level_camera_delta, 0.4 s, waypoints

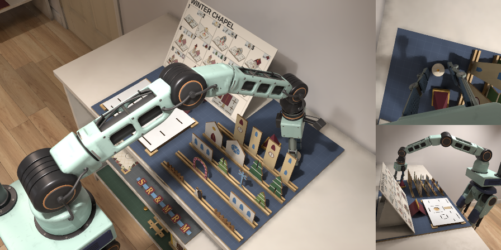R 351 1052 756, 23 97 -8, -32 0 -95, 56. Base. Camera 1914, 0 77 64, 100 0 0

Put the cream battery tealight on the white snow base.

R501502500500500500500 B500500500
